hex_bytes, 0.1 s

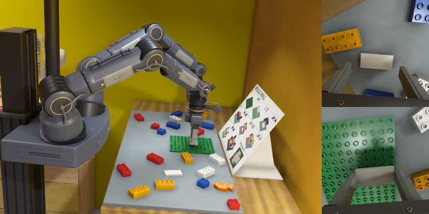R 180 604 1413, -1 100 -1, -3 -1 -100, 63. L 214 608 1792, 0 100 0, -52 0 -86, 80. Base. Camera 666, 2 32 95, 100 -7 0

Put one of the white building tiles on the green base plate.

86077183B80A7FC7F18BA80080080080080080045D800800800
